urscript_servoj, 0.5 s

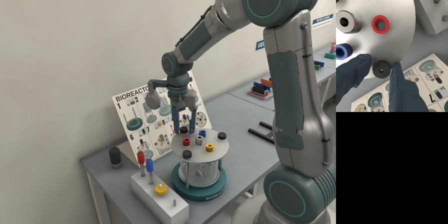R joints 4 13 117 0 50 49, 472 -34 185, 0 0 -100, 80 60 0, 36. Torso joints 149. Base. Camera -100 491 698, 67 -56 -49, -66 -75 -4
servoj([0.0749, 0.2202, 2.0425, -0.0026, 0.8768, 0.8538])
rq_move(153)
set_torso([0.149])
set_base([0.000, 0.000, 0.0000])

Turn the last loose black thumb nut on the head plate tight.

servoj([0.0632, 0.1815, 2.0959, -0.0029, 0.8608, -0.3056])
set_base([0.000, 0.000, 0.0001])
